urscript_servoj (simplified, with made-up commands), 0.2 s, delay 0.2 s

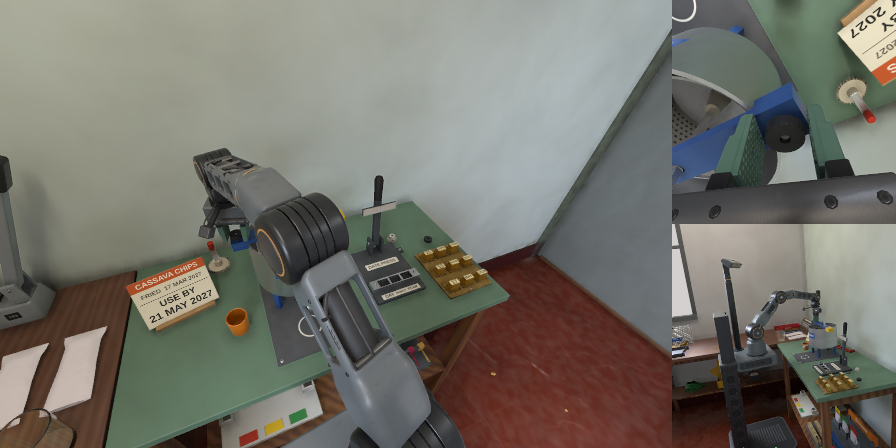R joints -12 39 65 0 76 35, 608 112 267, 0 0 -100, 40 92 0, 39. Torso joints 580. Base. Head -27 40. Camera 16 128 749, 68 -35 -64, -45 -89 0
servoj([-0.2013, 0.6732, 1.1308, 0.0001, 1.3341, 0.6133])
rq_move(149)
set_torso([0.580])
set_base([0.000, 0.000, 0.0000])
set_head([-0.4713, 0.6989])

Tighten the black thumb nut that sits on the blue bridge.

servoj([-0.2028, 0.6739, 1.1305, -0.0033, 1.3342, -0.2968])
set_base([0.000, 0.000, 0.0002])
